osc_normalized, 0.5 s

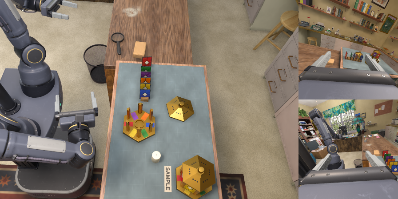R 336 -83 334, -26 96 -7, 96 25 -12, 110. L 217 426 292, 99 -15 -7, -13 -97 22, 110. Base. Camera 567 -553 1100, 4 53 -85, 100 2 6

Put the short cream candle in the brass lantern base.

[-0.003, 0.000, 0.001, 0.000, 0.000, 0.000, -1.00, 0.244, -0.190, -0.053, 0.044, 0.107, 0.010, -1.00, 0.000, 0.000, 0.000]
